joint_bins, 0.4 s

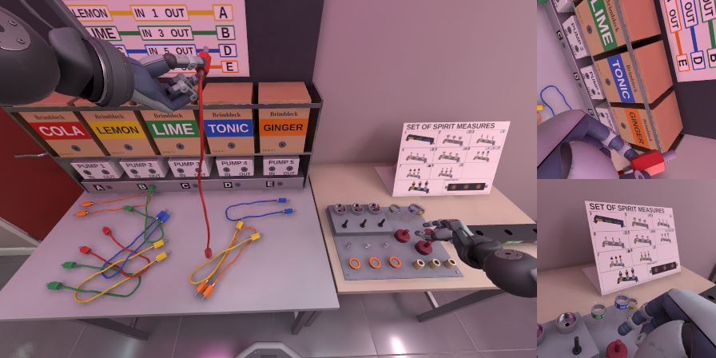R joints 136 112 66 137 73 30 -3, 407 -411 186, 52 37 -77, 57 -82 -1, 16, tips 12 19 104, 13 60 106, 5 37 62, -8 34 56. L joints 155 51 82 115 60 -11 107, 468 106 552, 63 -77 10, -47 -28 84, 5, tips 13 -27 104, 13 -51 105, 6 -38 53, -8 -37 46. Torso joints 813. Base. Head 0 45. Camera 134 -1 648, 71 0 -71, 0 -100 0

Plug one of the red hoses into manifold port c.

128 128 128 128 128 128 128 51 128 128 128 128 128 128 128 128 128 128 128 128 128 128 128 128 128 128 128 0 126 142 136 125 115 137 128 128 127 128 128 128 128 128 128 128 128 128
